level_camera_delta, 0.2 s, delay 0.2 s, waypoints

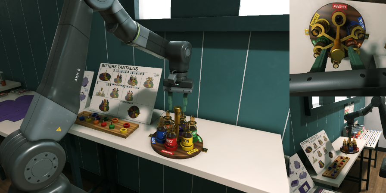R 124 327 739, -1 100 0, -94 0 34, 45. Base. Camera 494, -1 35 94, 100 2 0

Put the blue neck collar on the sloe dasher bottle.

R458463526500500500497 B500500500
